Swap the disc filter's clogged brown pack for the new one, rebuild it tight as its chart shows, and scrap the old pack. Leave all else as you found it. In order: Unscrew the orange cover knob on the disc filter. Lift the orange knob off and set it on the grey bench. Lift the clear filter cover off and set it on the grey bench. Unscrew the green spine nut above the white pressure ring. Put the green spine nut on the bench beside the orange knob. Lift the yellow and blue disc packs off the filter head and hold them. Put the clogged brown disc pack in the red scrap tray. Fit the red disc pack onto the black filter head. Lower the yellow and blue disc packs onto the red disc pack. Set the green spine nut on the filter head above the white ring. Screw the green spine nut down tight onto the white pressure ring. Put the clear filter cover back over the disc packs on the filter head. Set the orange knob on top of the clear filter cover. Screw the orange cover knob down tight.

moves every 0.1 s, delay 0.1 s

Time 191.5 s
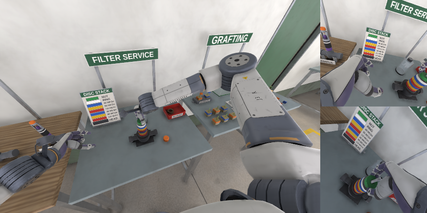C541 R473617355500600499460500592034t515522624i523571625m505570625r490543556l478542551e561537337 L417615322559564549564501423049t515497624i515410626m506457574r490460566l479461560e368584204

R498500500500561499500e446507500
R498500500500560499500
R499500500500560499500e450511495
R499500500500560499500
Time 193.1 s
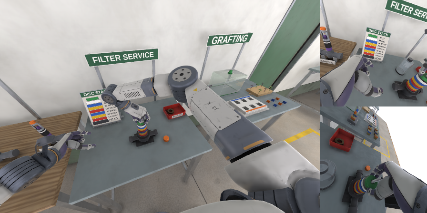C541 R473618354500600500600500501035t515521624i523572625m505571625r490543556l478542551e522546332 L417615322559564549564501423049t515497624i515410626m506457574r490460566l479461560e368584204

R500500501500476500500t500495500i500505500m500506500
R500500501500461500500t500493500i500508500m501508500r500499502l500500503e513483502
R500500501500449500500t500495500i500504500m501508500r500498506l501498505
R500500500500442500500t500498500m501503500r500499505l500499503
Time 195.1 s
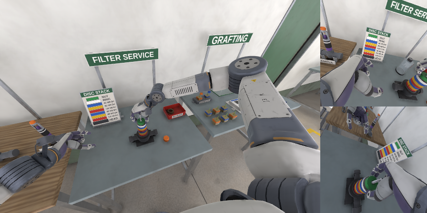C541 R473617354500600500401500515050t514514624i523579625m506579625r490540566l478539559e572539335 L417615322559564549564501423049t515497624i515410626m506457574r490460566l479461560e368584204

R501500500500460500500
R500500500500454500500
R499501499500448500500
R499501500500443501500e455517506
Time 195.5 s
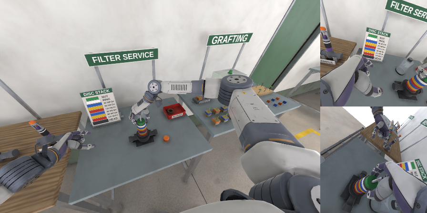C541 R473617355501600500408501461050t514514624i523579625m506579625r490540566l478539559e570555337 L417615322559564549564501423049t515497624i515410626m506457574r490460566l479461560e368584204

R499500500500441501500
R500500500500440500500
R500500500501439499500e436501497
R500500500501440499500
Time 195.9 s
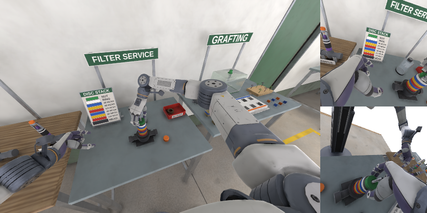C541 R473617354499600499460499408050t514514624i523579625m506579625r490540566l478539559e552560339 L417614322559564549564501423049t515497624i515410626m506457574r490460566l479461560e368584204

R500500500501439499500e439493490
R500500500501440499500
R500499501501439499500
R500499501501440499500e469486489
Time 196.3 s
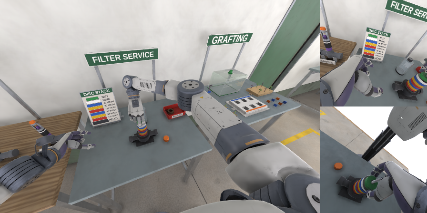C541 R473617354499600499537500407050t514514624i523579625m506579625r490540566l478539559e530559335 L417615322559564549564501423049t515497624i515410626m506457574r490460566l479461560e368584204

R500499501502446499500
R501499502502466499500
R501500501501486499500
hold
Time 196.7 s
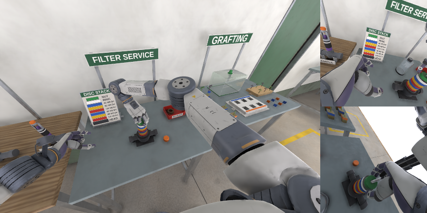C541 R473617354500600500582500443050t514514624i523579625m506579625r490540566l478539559e522555333 L417615322559564549564501423049t515497624i515410626m506457574r490460566l479461560e368584205

hold
R500500501501502500500t501502500i500498500m500497500
R500500500501505500500t501508500i500492500m500492500e499498500
R500500500500513500500t501509499i500496500m500496499r500500499
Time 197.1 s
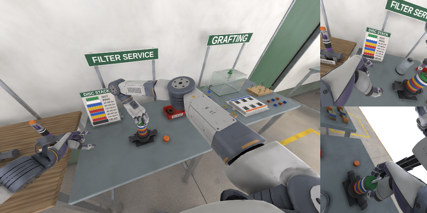C541 R473617354500600500582500443048t515515624i523578625m506578625r490540566l478539559e521555332 L417615322559564549564501423049t515497624i515410626m506457574r490460566l479461560e368584204

R500500500500522500500t500504500i500497500m500496500r500501500
R500501501500537500500t500498500i500496500m500499500
R501501501500550500500m500501500r500500501e523507507
R501501501500558500500t501502500i500499500m500499500
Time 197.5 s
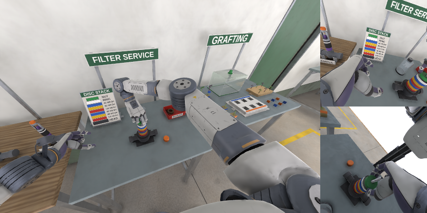C541 R473618355500600500550500413040t515518624i524572625m506573625r490541566l478539559e525558334 L417615322559564549564501423049t515497624i515410626m506457574r490460566l479461560e368584204

R501500500500560501500t501517497i499494499m500492498r500500498l501500499e546502513
R499500500500560501500t502528493i498488497m500486496r500500497l501500497
R500499500500560501500t502529491i498486496m500486495
R499499500500560500500t502524493i498488497m499487496r500500497e562498505
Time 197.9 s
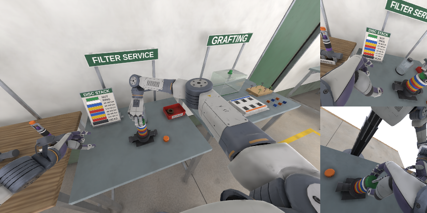C541 R473618355500600501483501401034t516523624i524572625m506572625r490540564l479539557e538559337 L417615322559564549564501423049t515497624i515410626m506457574r490460566l479461560e368584204

R499499500500560500500t502525493i498487497r500500497l501500498
R499499500500560501500t502526492m499486495l501500498e559488498
R499499500500560501500t501527491i498486496r500500497l500500498
R499499501500555501500l500500498e541477493
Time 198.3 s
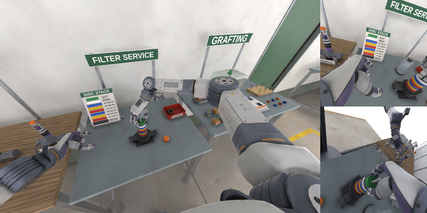C541 R473618355501600500419501442034t516523624i524572625m505572625r490540561l479540555e560557339 L417615322559564549564501423049t515497624i515410626m506457574r490460566l479461560e368584204

R499499501500551501500r500500497l500500498e527468493
R499499501500544501500e512456493
R499499501500538501500t501526492i499487497r500501498l500501498
R499499501500532501500
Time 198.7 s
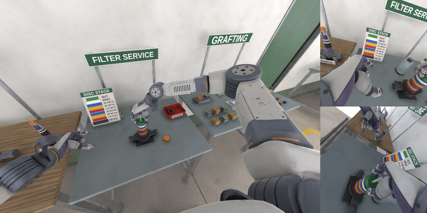C541 R473618354501600500400501501034t516523624i524571625m505572625r491540558l479540553e572546336 L417615322559564549564501423049t515497624i515410626m506457574r490460566l479461560e368584204

R499499501500530500500e488464494
R500500501500529500500t500524493i498488497m500488496r499501499l500501499e490480497
R500500500500532500500e498502501
R500500501500534500500t500523493i498489497r499501499e504521505
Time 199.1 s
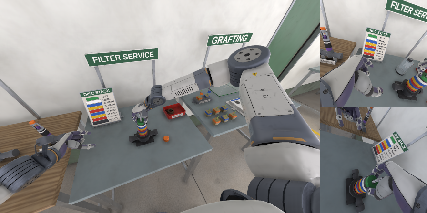C541 R474618354501600500408501539034t515523624i524571625m506572625r490541557l478541551e569532334 L417615322559564549564501423049t515497624i515410626m506457574r490460566l479461560e368584204

R500499502500536501500t501521494m500488496r500502499
R500499502500543500500t501515497i499493499m500491498
R500499502501552500500t501516496i499492498m500491497e469504505
R500499501501559500500t500519495i498490498m500490497
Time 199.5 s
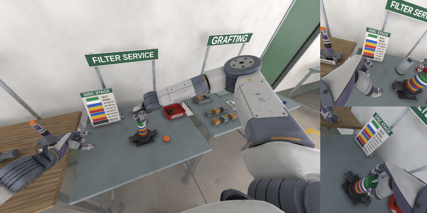C541 R473618354500600499439501579035t515522624i524572625m506572625r490543556l478541551e568539336 L417615322559564549564501423049t515497624i515410626m506457574r490460566l479461560e368584204

R500499501501560500500e452503504
R501499501500561500500t501523493i498489497m500488496
R501499501500560499500t502526492i498488497m500487495e446505499
R501499501500560499500t502528491i498487497m500486495
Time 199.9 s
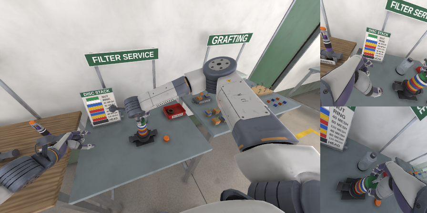C541 R473618354499600500512501599034t515522624i524571625m506572625r490543556l478541551e551540337 L417615322559564549564501423049t515497624i515410626m506457574r490460566l479461560e368584204

R501499500500560499500
R502499500501560500500e462518495
R502500500500559499500t502527492e463515493
R502500499500559499500e465503490
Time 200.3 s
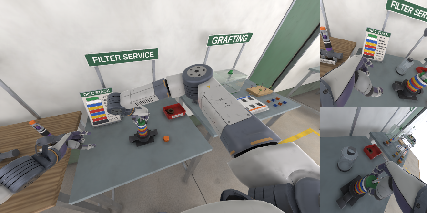C541 R473618355499600500579501562034t515522624i524571625m506572625r490543556l478541551e534546336 L417615322559564549564500423049t515497624i515410626m506457574r490460566l479461560e368584204

R501499499500558499500t502525492i499489497m500488496e468498489
R501499499500542500500t501524493e478495492
R501499499500521500500
Rt501523493m499488496
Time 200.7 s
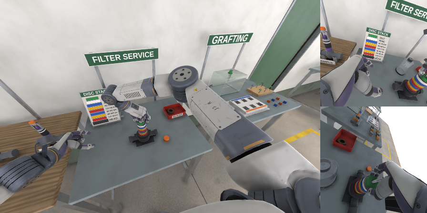C541 R473618354500600500600500501034t515523624i525571625m507572625r490543556l478541551e522546332 L417615322559564549564500423049t515497624i515410626m506457574r490460566l479461560e369584204

Ri498490497
hold
R501499499500498500500t501514497i499494499m500493498
R501499499500497500500t500502500i500499500m500499500
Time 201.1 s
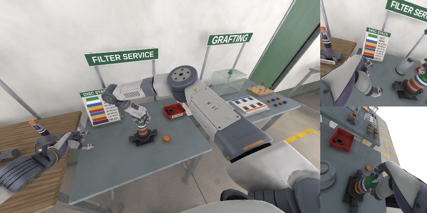C541 R473618355500600500600500499034t515522624i524571625m506572625r490543556l478541551e522546332 L417615322559564549564500423049t515497624i515410626m506457574r490460566l479461560e368584204

R501499499500492500500t500498500i500502500m500502500
R500499499500484500500t499497500i500504500m500504500
R500500500500472500500t499493500i500507500m500507500r500499501l500499501
R500500500500458500500m500505500r500499502l501498503
